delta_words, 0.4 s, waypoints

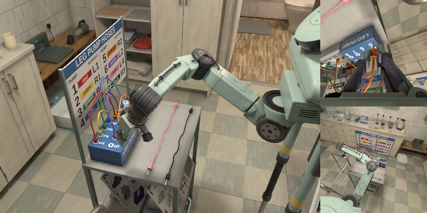R -135 683 721, -38 88 29, -69 -6 -72, 14. Camera 858, 0 60 80, 100 1 0

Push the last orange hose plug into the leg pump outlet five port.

R left 20 down 5 away 29 tipaway 5 ccw 14 tipleft 2 close 6
